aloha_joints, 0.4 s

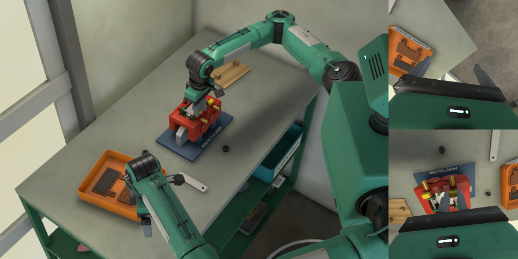R joints 59 71 -58 116 81 -95 78, 497 -395 170, 1 0 -100, 60 80 0, 19. L joints 82 18 -77 81 80 -98 61, 653 46 202, 0 0 -100, 0 100 0, 110. Torso joints 674. Base. Camera 545 810 1415, -2 -67 -74, -100 3 0
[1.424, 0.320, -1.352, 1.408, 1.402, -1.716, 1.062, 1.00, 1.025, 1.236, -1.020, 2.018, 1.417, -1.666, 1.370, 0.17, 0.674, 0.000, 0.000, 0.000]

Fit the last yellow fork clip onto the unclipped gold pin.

[1.424, 0.319, -1.352, 1.408, 1.402, -1.716, 1.062, 1.00, 1.019, 1.235, -1.022, 2.018, 1.411, -1.659, 1.371, 0.00, 0.674, 0.000, 0.000, 0.000]
